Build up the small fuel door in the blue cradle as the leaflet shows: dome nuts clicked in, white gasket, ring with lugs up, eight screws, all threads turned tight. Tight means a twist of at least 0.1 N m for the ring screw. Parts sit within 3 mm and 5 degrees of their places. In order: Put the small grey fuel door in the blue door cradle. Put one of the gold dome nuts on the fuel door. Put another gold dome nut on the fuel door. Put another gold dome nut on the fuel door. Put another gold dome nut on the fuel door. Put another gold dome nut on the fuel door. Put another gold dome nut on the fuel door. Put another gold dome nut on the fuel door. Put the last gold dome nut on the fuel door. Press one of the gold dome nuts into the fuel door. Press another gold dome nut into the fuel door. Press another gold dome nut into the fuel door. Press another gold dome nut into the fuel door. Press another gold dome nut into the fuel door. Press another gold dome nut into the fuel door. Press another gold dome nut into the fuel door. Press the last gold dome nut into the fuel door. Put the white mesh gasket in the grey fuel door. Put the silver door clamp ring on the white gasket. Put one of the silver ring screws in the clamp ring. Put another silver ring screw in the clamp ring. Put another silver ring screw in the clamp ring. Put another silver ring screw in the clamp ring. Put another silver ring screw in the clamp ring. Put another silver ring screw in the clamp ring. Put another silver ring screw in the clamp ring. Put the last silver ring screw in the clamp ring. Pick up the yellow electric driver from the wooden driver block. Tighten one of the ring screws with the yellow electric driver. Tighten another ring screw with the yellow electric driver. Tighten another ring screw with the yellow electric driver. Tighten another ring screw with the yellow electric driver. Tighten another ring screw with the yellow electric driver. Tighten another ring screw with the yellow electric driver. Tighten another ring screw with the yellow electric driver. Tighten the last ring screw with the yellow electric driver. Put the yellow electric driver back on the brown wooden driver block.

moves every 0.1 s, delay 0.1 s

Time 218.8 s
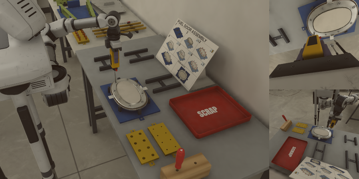C538 R471685548499600500538500407042e384649552

R500499500500500500500
R500499500500501500500
hold
hold
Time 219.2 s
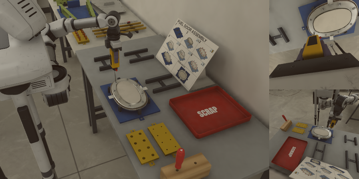C538 R471685548499600500539500408042e384648551

hold
R501499500500499500500
R500499500500497500500
R500496500500497500500
R500494500
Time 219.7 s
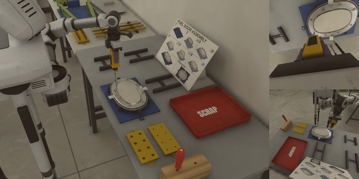C538 R471685548499600500542500409042e384648551

R500491500500499500500
R501492500500499500500
R509495503
R518498507
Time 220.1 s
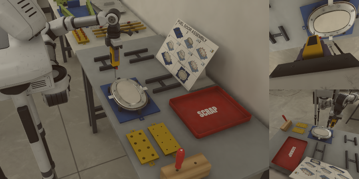C538 R472682549499600500543500410042e386646551

R528500512
R534500515500501500500
R531499513
R522499509500501500500
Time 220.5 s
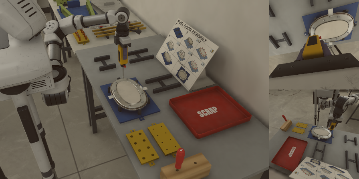C538 R485682554499600500542500409042e399645554

R511499505
R504499502
hold
hold
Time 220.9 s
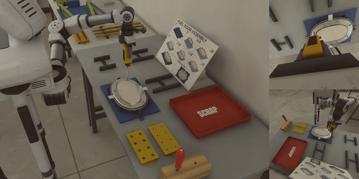C538 R488682556499600500542500409042e402645554

hold
R499501500
R499503500
R499504500
R499504499
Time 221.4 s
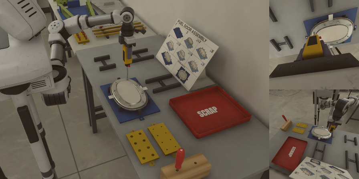C538 R488684556499600500542500409042e401646554

R499504499
R500505500
hold
R500504500499501501500
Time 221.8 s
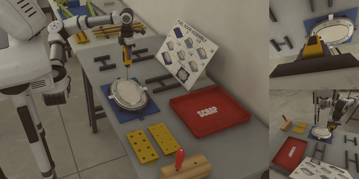C538 R488684555499600500542500409042e401646554

R500504500
hold
hold
R500504500
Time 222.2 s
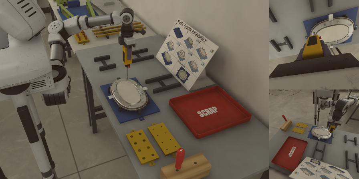C538 R488684555499600500541500409042e401646554

hold
R500504500500501500500
hold
hold
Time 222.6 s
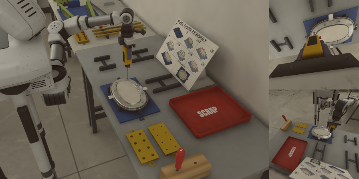C538 R488684555499600500540500409042e401646554

hold
R500504500
hold
R500504501499501501500
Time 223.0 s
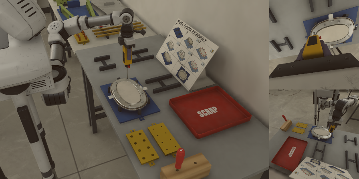C538 R488684555500600500540501409042e401646554

hold
R500504500
hold
hold
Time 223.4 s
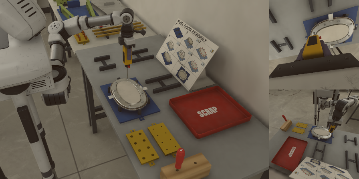C538 R488685555499600500540500408042e401647554

R500505500
hold
R500504500
R500504500500501501500
